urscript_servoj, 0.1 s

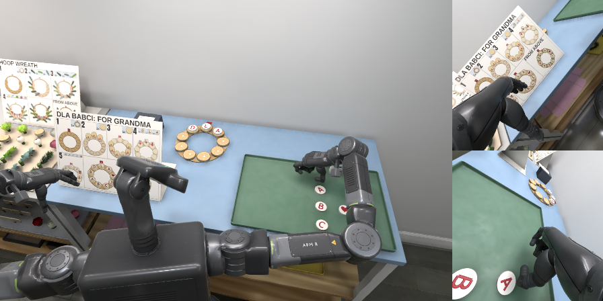R joints 83 99 -54 83 126 -86 -64, 403 -547 40, 1 0 -100, 61 80 1, 30, tips 16 16 107, 16 78 107, 6 44 74, -10 40 66, -22 39 59. L joints 103 96 -40 130 120 -84 6, 339 308 146, 3 -3 -100, -79 61 -4, 96, tips 15 12 123, 21 -106 124, 4 -106 125, -13 -107 122, -28 -104 102. Torso joints 107. Base. Camera -246 -168 880, 70 -7 -71, -11 -99 -1
servoj([1.4488, 1.7218, -0.9419, 1.4571, 2.1976, -1.5015, -1.1177]) # right
rq_move(175) # right
set_thumb([0.016, 0.016, 0.107]) # right
set_index([0.016, 0.078, 0.107]) # right
set_middle([0.006, 0.044, 0.074]) # right
set_ring([-0.010, 0.040, 0.066]) # right
set_little([-0.022, 0.039, 0.059]) # right
servoj([1.8041, 1.6779, -0.7001, 2.2659, 2.0924, -1.4697, 0.1065]) # left
rq_move(0) # left
set_thumb([0.015, 0.012, 0.123]) # left
set_index([0.021, -0.106, 0.124]) # left
set_middle([0.004, -0.106, 0.125]) # left
set_ring([-0.013, -0.107, 0.122]) # left
set_little([-0.028, -0.104, 0.102]) # left
set_torso([0.107])
set_base([0.000, 0.000, 0.0000])

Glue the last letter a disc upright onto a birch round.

servoj([1.4498, 1.7905, -1.0006, 1.4052, 2.2486, -1.5333, -1.2341]) # right
set_ring([-0.010, 0.041, 0.065]) # right
servoj([1.8056, 1.6768, -0.6978, 2.2653, 2.0930, -1.4720, 0.1077]) # left
